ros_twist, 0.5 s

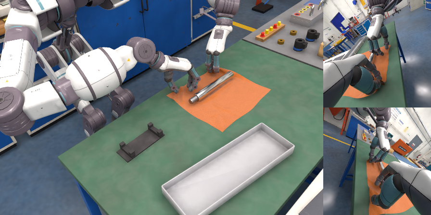R 662 29 24, 9 9 -99, 57 81 13, 32, tips 22 33 153, 29 85 154, 6 85 154. L 685 204 29, 0 1 -100, -41 91 0, 0, tips 23 -55 150, 34 -71 155, 6 -64 152. Camera 1264 -672 744, -54 52 -66, 74 67 -7

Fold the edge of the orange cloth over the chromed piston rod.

right_twist: {linear: {x: 0.004, y: 0.014, z: 0.004}, angular: {x: 0.00, y: 0.00, z: 0.00}}
right_gripper: {position: 0.040}
right_thumb: {thumb_x: -0.002, thumb_y: -0.004, thumb_z: 0.001}
right_index: {index_x: 0.000, index_y: 0.000, index_z: 0.000}
right_middle: {middle_x: 0.000, middle_y: 0.000, middle_z: 0.000}
left_twist: {linear: {x: 0.000, y: 0.000, z: 0.000}, angular: {x: 0.00, y: 0.00, z: 0.00}}
left_gripper: {position: 0.000}
left_thumb: {thumb_x: 0.000, thumb_y: 0.000, thumb_z: 0.000}
left_index: {index_x: 0.000, index_y: 0.000, index_z: 0.000}
left_middle: {middle_x: 0.000, middle_y: 0.000, middle_z: 0.000}
